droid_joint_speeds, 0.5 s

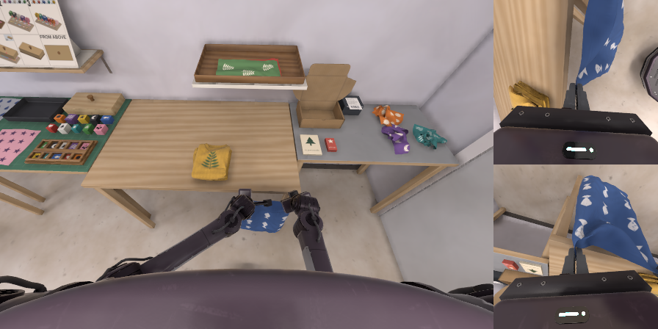R joints -13 -9 0 92 8 -48 148, 474 -192 875, 50 0 -87, -30 94 -17, 2. L joints 10 11 -56 79 14 -54 -46, 472 0 872, 50 -7 -86, -86 0 -50, 2. Torso joints 944. Base. Head 0 55. Camera 126 0 1644, 57 0 -82, 0 -100 0

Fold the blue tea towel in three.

[0.11, -0.01, -0.02, -0.08, 0.15, -0.16, 0.01, 1.00, 0.00, -0.04, 0.10, -0.04, -0.12, -0.04, 0.00, 0.96, 0.000, 0.000, 0.000, 0.000, 0.00, 0.00]
